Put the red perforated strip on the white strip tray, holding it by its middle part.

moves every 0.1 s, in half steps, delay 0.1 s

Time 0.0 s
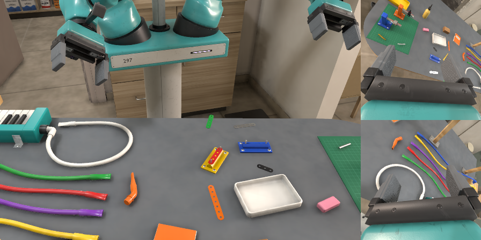C537 R443581391512551415434440455094 L595570418499545411406469485094

hold
R507500498501502498500
R518502494502504497500
R537504488504508495500
R559506483506516492500
R581508474508522486500
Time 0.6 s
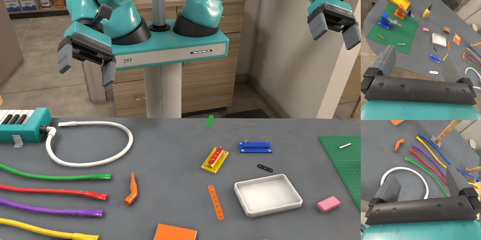C537 R449581389509552415430442457094 L595570418499545411406469485094

R593510469511526483500
R601514468512528481500
R603516469512530481500
R596518471514530483500
R592520473514530483500
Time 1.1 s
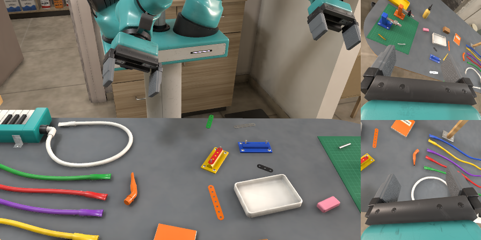C537 R475585381496560420413458473094 L595570418499545411406469485094

R585522475515530481500
R580524476515530481490
R573526478514530483500
R568528482514530483487
R565530482515530481500
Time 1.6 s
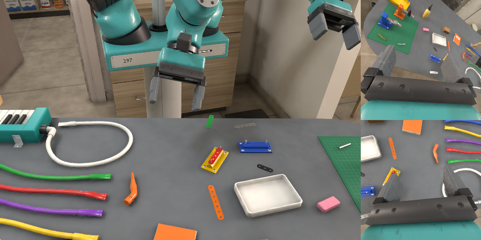C537 R497591374485571432403476496080 L595570418499545411406469485094

R559530483515530481490
R552534485516530482500
R548536487516530482490
R544536489516530482500
R539536492516530482490
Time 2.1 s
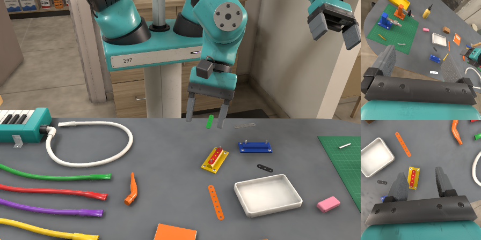C537 R512600370480583448403491522056 L595570418499545411406469485094

R533538493516528482500
R528538494515526484500
R521534496514524488500
R514528498513518490500
R510520497509512492500
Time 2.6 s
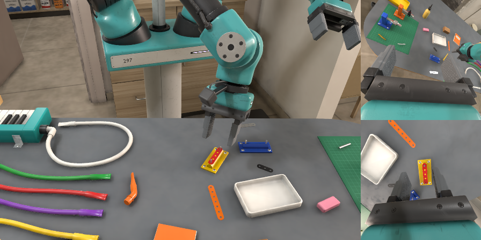C537 R520610369481592466411498545046 L595570418499545411406469485094

R504512498504508495500
R503506500501506498500
R500502500501502498500
hold
R500500500
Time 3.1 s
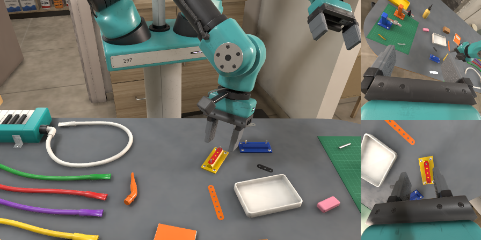C537 R520612369483594470413500550046 L595570418499545411406469485094

hold
hold
R497508500
R493518502500500500492
R488530506
R485538506500500500486
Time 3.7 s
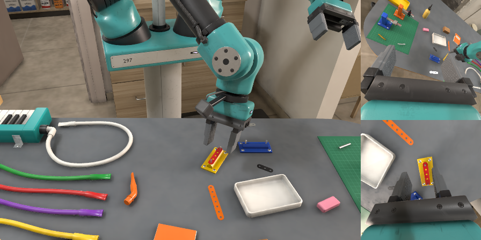C537 R520615369483594470413500550039 L595570418499545411406469485094

R486538505
R494532501500502500492
R497524500
R500516500
R500506500
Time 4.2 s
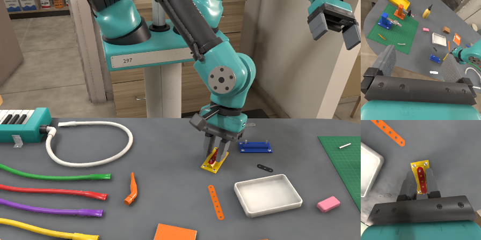C537 R517623370482594470414500550022 L595570418499545411406469485094

R500502500
R500500500500500500478
hold
hold
hold
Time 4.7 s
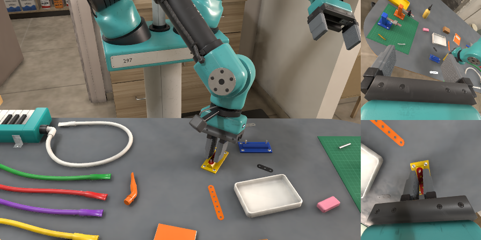C537 R518624370482594470414500550012 L595570418499545411406469485094

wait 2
R500492500
R500486500
R500482500
R500480500
R502472497
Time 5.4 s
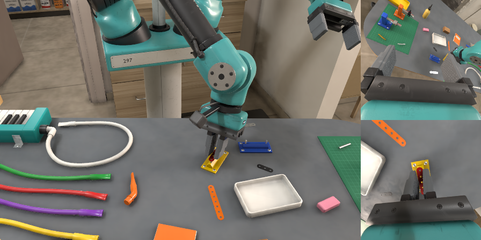C537 R518621370482594470414500550012 L595570418499545411406469485094

R510464490
R529458469497502500500
R547460450497504500500
R559474437499506502500
R565490429498508503500
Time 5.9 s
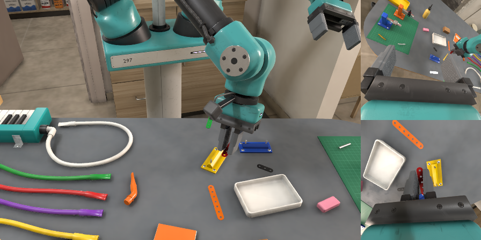C537 R525611362481593470415500552012 L595570418499545411406469485094

R566506432496506502500
R559516437496506499500
R547526450497504500500
R534534463497502500500
R519532479497502500500
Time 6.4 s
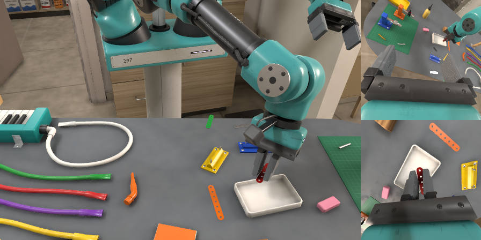C537 R540614346478593470418499557012 L595570418499545411406469485094

R507524491
R502512497
R500504500
hold
hold
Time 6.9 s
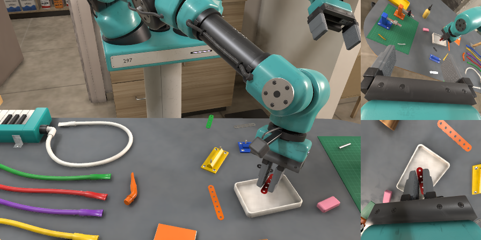C537 R541618344478592469418500558012 L595570418499545411406469485094

R500510500
R500520500
R500530500
R498532499
R498526499
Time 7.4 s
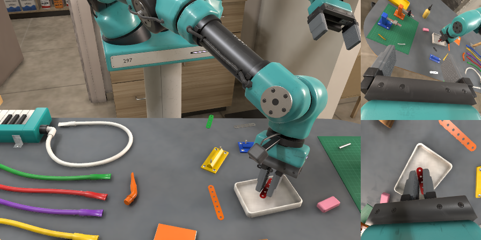C537 R542623344478592469418500558012 L595570418499545411406469485094

R500516500
hold
hold
hold
R500500500500500500510
R500500500500500500508
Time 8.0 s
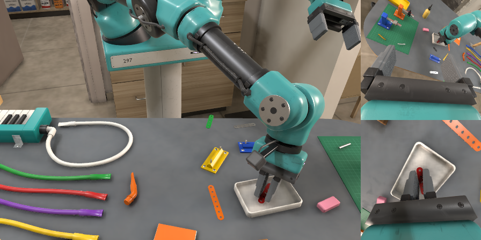C537 R541626344478592469418500558012 L595570418499545411406469485094

hold
hold
R500496500
R500486500
R500470500
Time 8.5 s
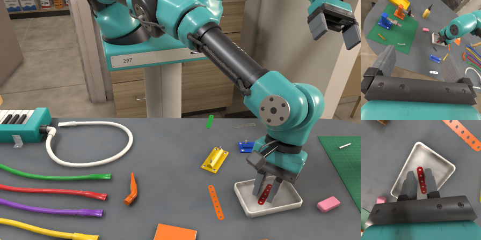C537 R541626344478592469418500558020 L595570418499545411406469485094

R500450500
R495432506
R490420515
R483420528
R478434538
